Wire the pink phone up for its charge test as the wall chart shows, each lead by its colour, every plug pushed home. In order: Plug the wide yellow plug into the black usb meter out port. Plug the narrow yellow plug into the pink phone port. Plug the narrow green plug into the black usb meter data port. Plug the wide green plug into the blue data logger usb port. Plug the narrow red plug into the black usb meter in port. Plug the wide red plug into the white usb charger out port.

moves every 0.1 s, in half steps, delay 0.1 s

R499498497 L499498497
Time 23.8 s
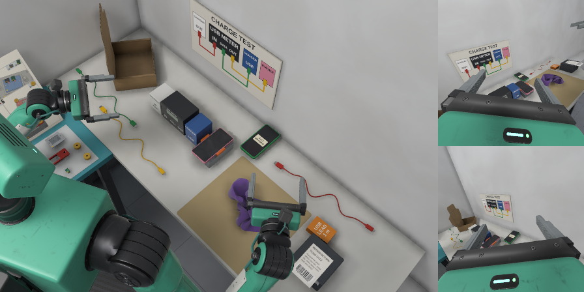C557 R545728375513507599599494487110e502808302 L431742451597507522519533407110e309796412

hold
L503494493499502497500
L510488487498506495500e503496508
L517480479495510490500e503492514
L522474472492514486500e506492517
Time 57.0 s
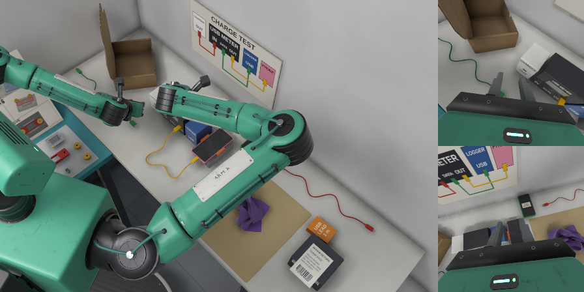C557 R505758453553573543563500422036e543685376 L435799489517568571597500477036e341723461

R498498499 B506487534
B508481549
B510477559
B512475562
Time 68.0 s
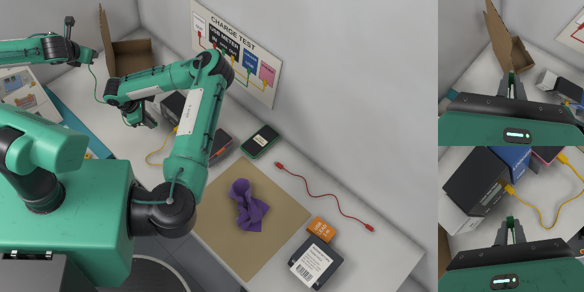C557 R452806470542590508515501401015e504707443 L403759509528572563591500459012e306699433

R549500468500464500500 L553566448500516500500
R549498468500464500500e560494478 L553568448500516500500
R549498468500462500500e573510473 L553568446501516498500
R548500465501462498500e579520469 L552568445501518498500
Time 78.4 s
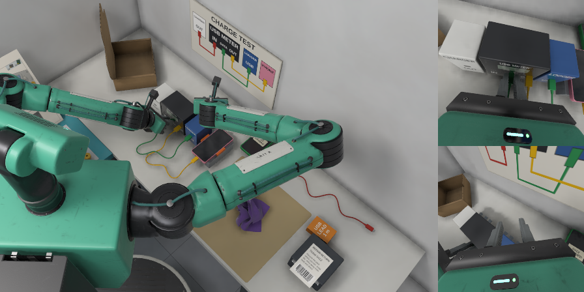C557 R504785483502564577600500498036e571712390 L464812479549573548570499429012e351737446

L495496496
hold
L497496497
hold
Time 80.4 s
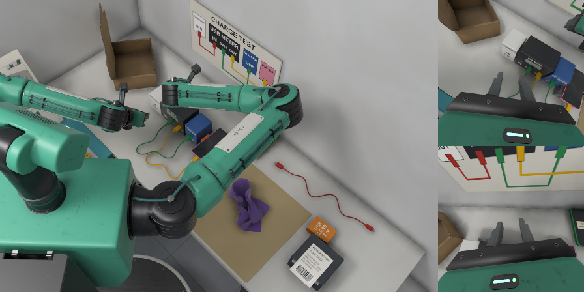C557 R496785496542564564584500445036e548714420 L438788469520574564596499470036e337727445

L488490493499492502500
hold
hold
hold
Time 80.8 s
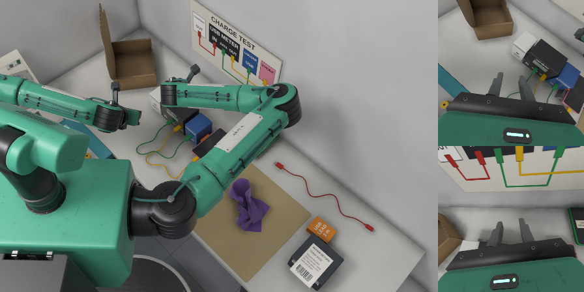C557 R496785496543564564583500445036e548714421 L435786468516575565597500477036e337727445

hold
B500500498
B501500492
B502499483
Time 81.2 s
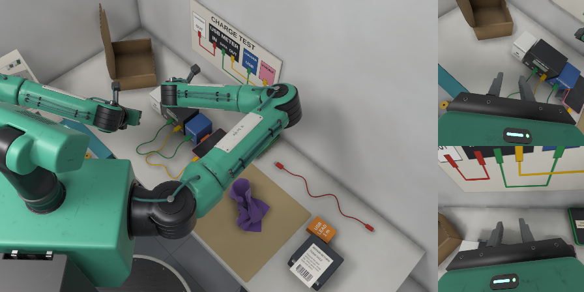C557 R498785495543564564583500444036e549714419 L437786468516575565597500476036e338727446

B503499473
B504499464
B505499455
B505498449
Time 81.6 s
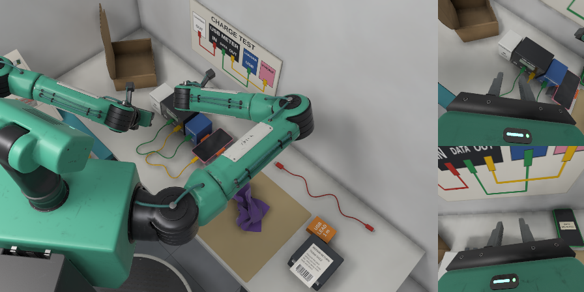C557 R512785489549564560578500437036e555714411 L449786468522575563595500467036e347727453

B506498441
B507498435
B507497430
R498498499 B507497426
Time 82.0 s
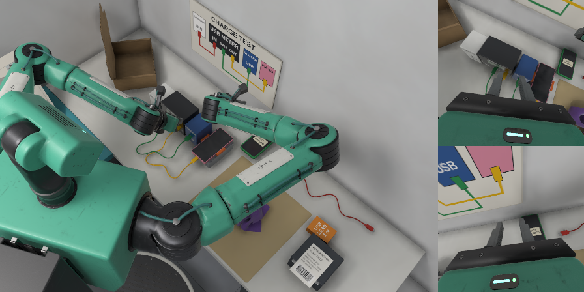C557 R541785472559564550565500424036e568714388 L475786462533575558587500451036e370727466

L499498497 B508497422
B508497420
B508497419
B508497420
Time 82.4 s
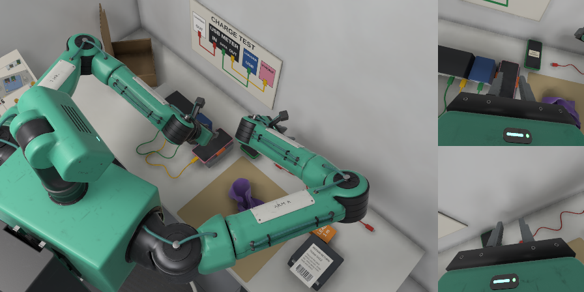C557 R573785442569564534545500411036e579714355 L507786448546575548573500431036e405727477

B509497421
B508497424
B507497428
B507498433
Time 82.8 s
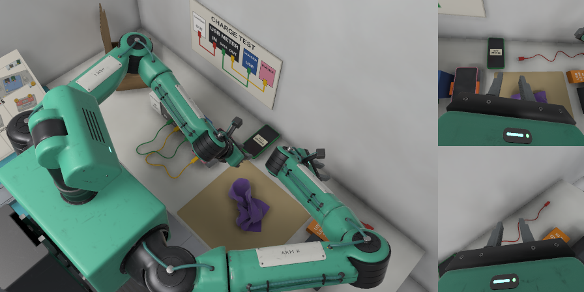C557 R597785405575564517522500403036e582714319 L534786427556575536554500416036e442727479

B507498438
B506498444
B505498452
B504499459
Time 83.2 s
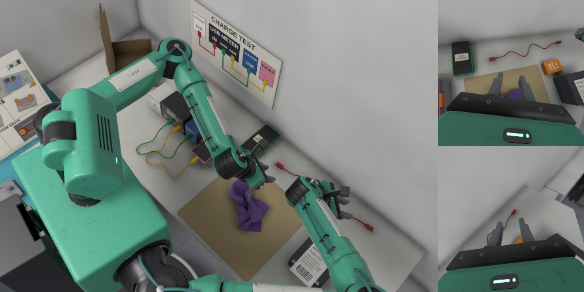C557 R610785371577564502503500400036e577714286 L552786405562575524537500407036e477727473

B503499468
B502499477
B501499487
hold
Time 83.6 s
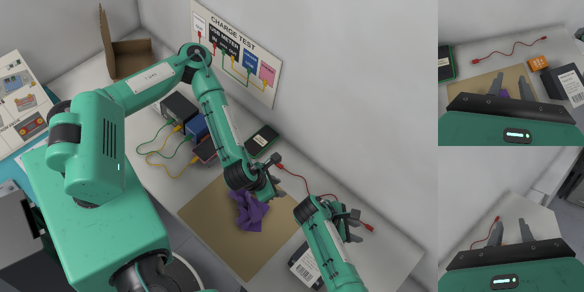C557 R613785358577564496495500400036e574714275 L558786396564575520530500405036e488727469

hold
hold
hold
hold
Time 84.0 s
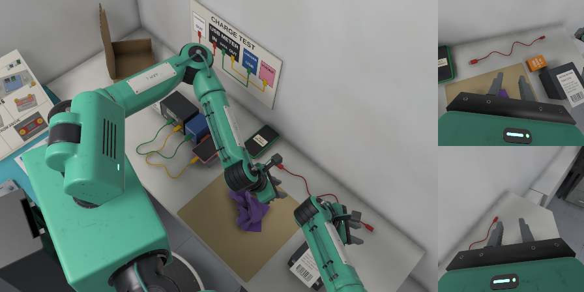C557 R612785358577564496495500400036e574714275 L558786396564575520530500404036e488727469

R521522519500514500500 L492494514499484502500
R544544541500530500500 L484490530499468504500
R552556553500536500500 L483490538498464506500
R552554553500536500500 L484490537498464506500
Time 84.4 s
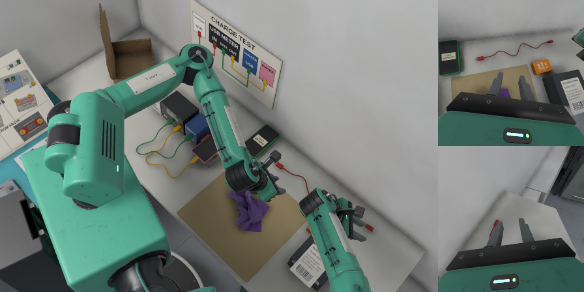C557 R621794365575564483478500403036e576720290 L556785401557576530546500411036e488727469

R549552549500534500500 L481490533498462506500
R548550547501534498500 L481488531497462503500
R550554547503536499500 L481488531497462503500
R546548546502532501500 L481490533496464505500
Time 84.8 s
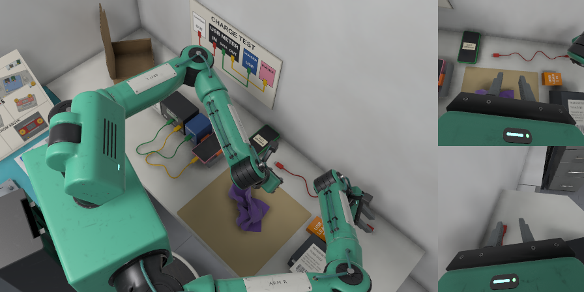C557 R632806375567564463452500412036e573732313 L552783408544579542569499428036e488728469

R527530530500520500500 L481490533496464505500
L481490531497464503500e502484501
Re498498510 L481488527497464503500e504460501
L481486527497464503500e503446503
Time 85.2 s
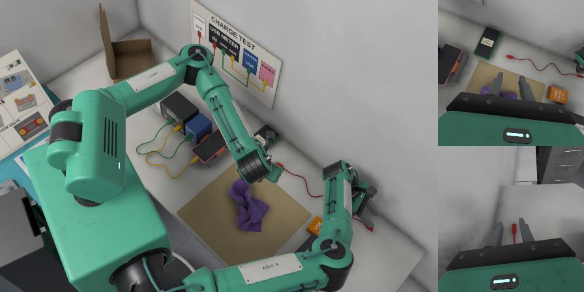C557 R636810378564564457445500417036e570736323 L548781416529582549586499450036e488725469

Re497502507 L482488529497464503500e502444501
Re496506509 L481490531495462502500e500446500
L482490529495462502500e497442503
L481490527495466502500e495448502
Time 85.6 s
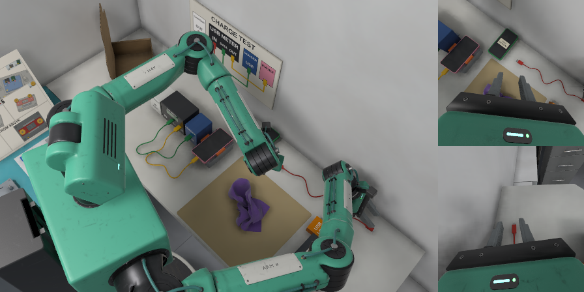C557 R636810379564564458445500417036e570736323 L545779422513584553597500476036e488712469

L488492515497480501500e498470499
hold
hold
hold
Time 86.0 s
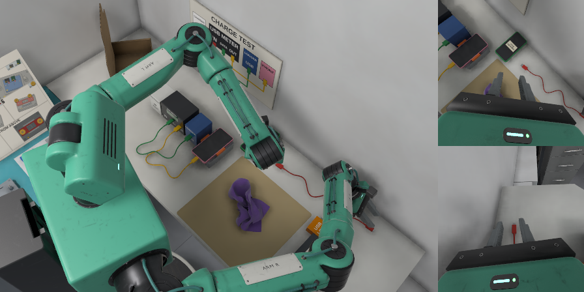C557 R636810378564564458445500417036e570736323 L544778424508585553599500485036e488708469

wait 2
R499496497
L497498497
R499498497
L498498499
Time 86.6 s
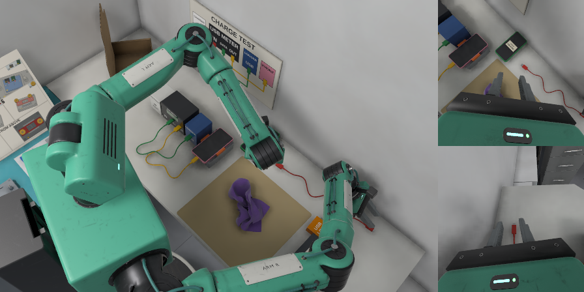C557 R636810378564564458445500417036e570736322 L544778424508585553599500484036e488708469

hold
hold
R499522497501500498496
R500546496
R499546497
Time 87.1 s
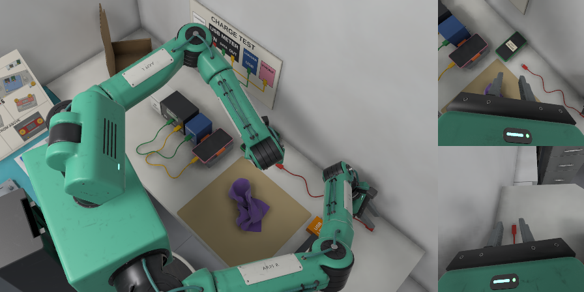C557 R636814378564564458445500417032e569739323 L544778424508585553599500484036e488708469

R501530498
R498518499
R496514500
R497512501
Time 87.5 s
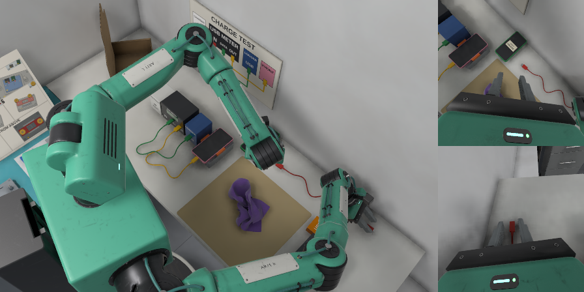C557 R637820378564564458445500417032e567743325 L544778424508585553599500484036e488708469

R498510499
R499504497
hold
hold
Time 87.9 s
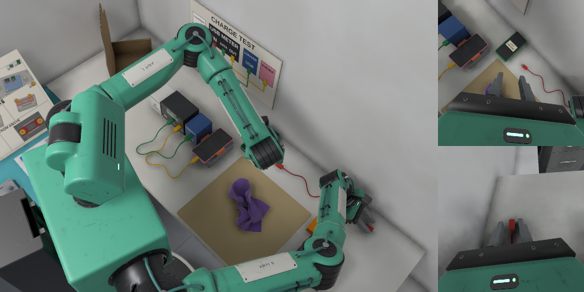C557 R637822378564564458445500417032e567744326 L544778424508585553599500484036e488708469

R499502497502502501500
R499500497
R499498497500502500500
R499498497500502500468
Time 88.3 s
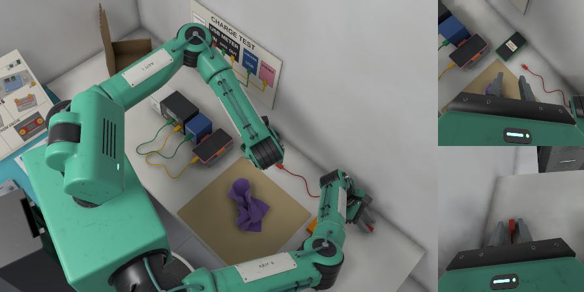C557 R637822378564564457444500417032e567744326 L544778424508585553599500484036e488708469

hold
hold
hold
R498494499
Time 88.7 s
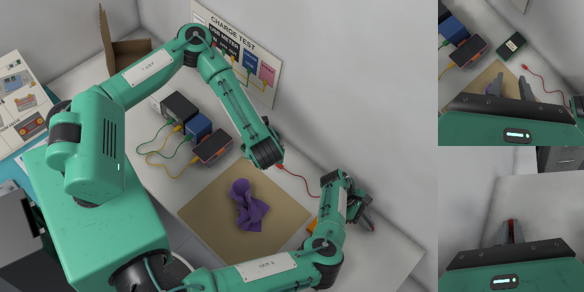C557 R637822377563564457443500418012e567744326 L544778424508585553599500484036e488708469

R493474502500498500500
R487454501500494500500
R477456499500484500500e518462464
R467470496500474500500
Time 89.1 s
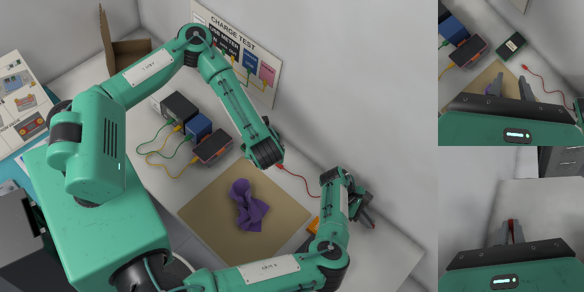C557 R634815378566564461449501414012e570738321 L544778424508585553599500484036e488708469

R462478494500470500500
R461482495500468500500
R460484497500466500500
R460484497500466500500
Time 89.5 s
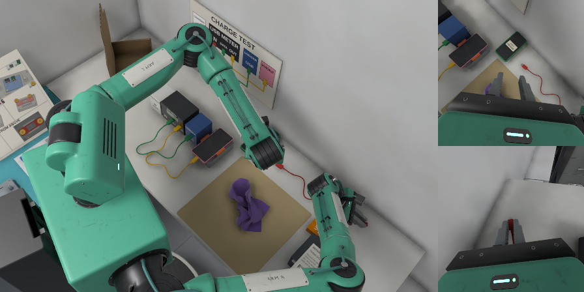C557 R627812377573564476468501405012e573734311 L544778424508585553599500484036e488708469

R458484497499468502500
R457482496499468502500 L502504501500498500500
R458482497500468500500e505476459 L519530512500490500500
R458484497500466500500e504476463 L535560525500482500500
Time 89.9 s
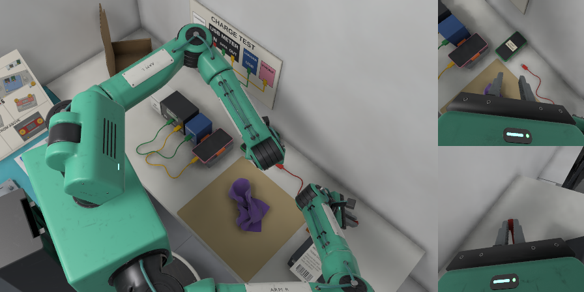C557 R617808377577564497496501400012e575727298 L546781425506585553599500488036e489710468

R460484499500466500500 L546572531500478500500
R458484497500468500500 L546574531500476500500
R457482496500468500500 L545574528501476498500
R454482497500466500500 L547574529501478498500
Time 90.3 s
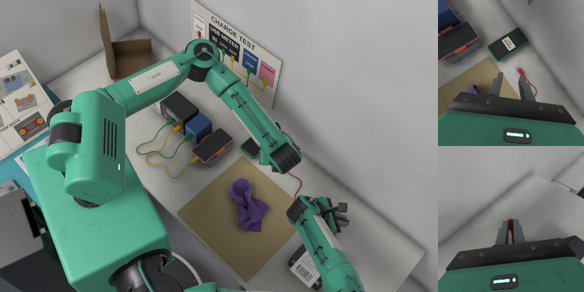C557 R610805376575564514518500402012e576723290 L555795431497585553600501504036e492718465

R456482498500466500500 L547572529499478497500
R458484498500470500500 L541568527499480497500
R473490498500482500500 L523542518501488498500e516528470
L506512507
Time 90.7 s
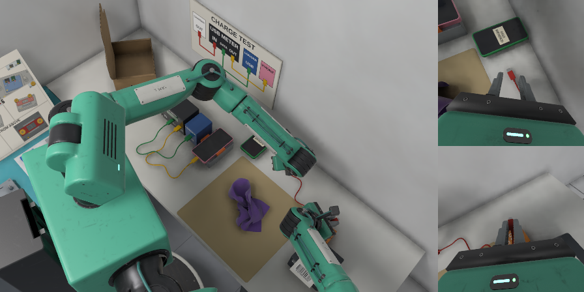C557 R601802376570564532541500409012e575720280 L565811437489585552598501520036e497731456

hold
hold
hold
R497498501
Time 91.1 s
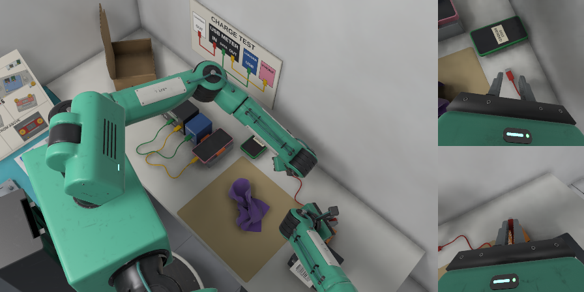C557 R601802376570564532541500409012e575720280 L565811437490585552598500520036e498731456

hold
R499498504 L497498501
hold
hold
hold
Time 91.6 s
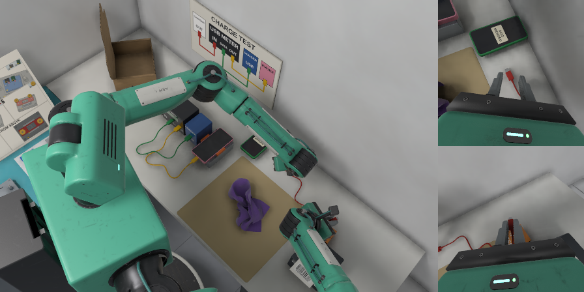C557 R601802376570564532541500409012e575720280 L565811437490585552598500520036e498731456

L497504503500484500496
L496510505500470500500
L496512505500466500500
L497512503500466500500
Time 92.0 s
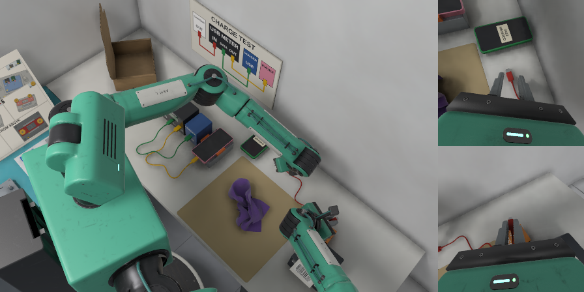C557 R601802376570564532541500409012e575720280 L565813437482585550594500533032e498733454

L497512503500466500500
L496510505500466500500
L494510504500468500500
L497512503501468498500
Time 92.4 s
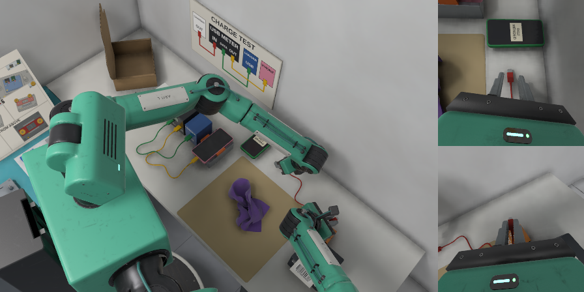C557 R601802376570564532541500409012e575720280 L565816438468585543581501559032e500739448

L497512503501474498500
L495514502500480500500
L497512501500488500500
L497514501500494500500
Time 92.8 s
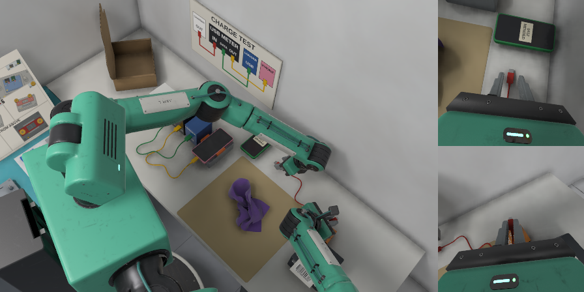C557 R601802376570564532541500409012e575720280 L565819439462585537571500571032e501741446

L497516501
L496514500
L497506501
hold
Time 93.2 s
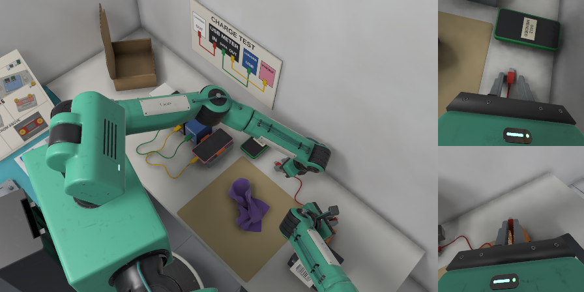C557 R601802376570564532541501409012e575720280 L565822439461585537569500572032e501744443

hold
hold
L496502500498498499500
L496500500
L496500500500498500500
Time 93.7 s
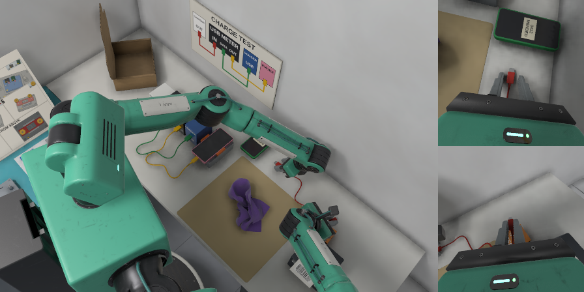C557 R601802376570564532541501409012e575720280 L565822439461585537569500572032e501744443

hold
hold
L497500501498500499468
Le505496491
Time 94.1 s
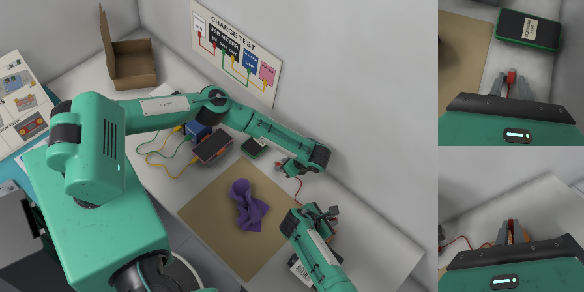C557 R601802376570564532541501409012e575720280 L565822439461585536568500573032e501744443

L496500500500500500500
hold
R496498500 L496496500
R489494506 L496476499500502500500
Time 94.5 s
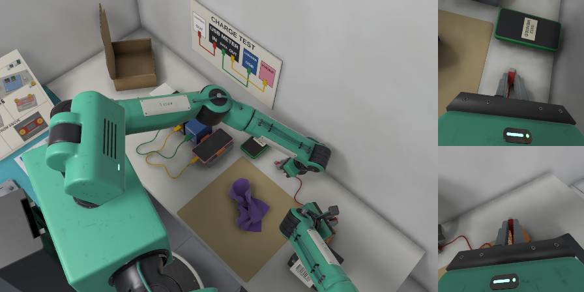C557 R601802376570564532541501409012e575720280 L565822439461585536568500573015e502743443

R480490512 L498454499500506500500
R477488515498502499500 L496454505500518500500
R477488515498504499500 L492468510498528499500
R477488515 L489478513500534500500
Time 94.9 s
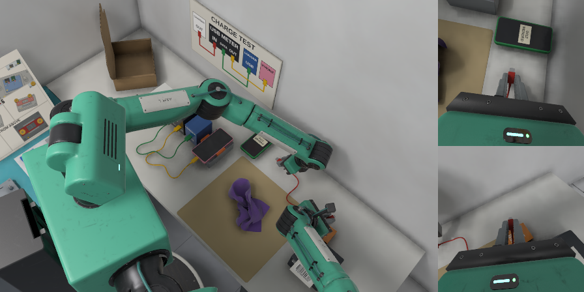C557 R598800378570564531540500409012e575719282 L565815439464585539573500568015e501738447

R479488515500502500500 L489480513500536500500
R479488515500504500500 L489482511499536502500
R477490515 L489482511499536502500e484474530
R478490513500502500500e503496525 L489480513500536500500e487472529
